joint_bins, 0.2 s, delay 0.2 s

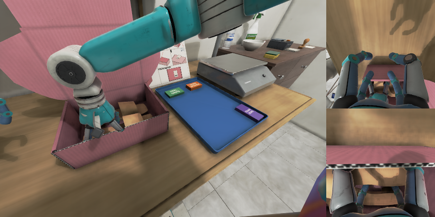R joints 71 12 -86 73 75 -69 33, 419 19 28, -1 7 -100, 72 69 4, 87, tips 0 -54 124, 42 0 123, 0 46 123, -51 0 123. L joints 98 52 -114 106 99 -54 -71, 435 213 146, -1 0 -100, 73 68 -1, 52, tips 0 33 123, 33 0 123, 0 -33 123, -33 0 123. Torso joints 479. Base. Head -29 41. Camera 151 -40 320, 66 -36 -66, -48 -88 0

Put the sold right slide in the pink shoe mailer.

128 128 128 128 128 128 128 186 128 121 128 136 127 129 127 137 129 120 127 128 128 128 128 128 128 128 128 106 128 128 128 128 128 128 128 128 128 128 128 128 128 128 128 128 128 128
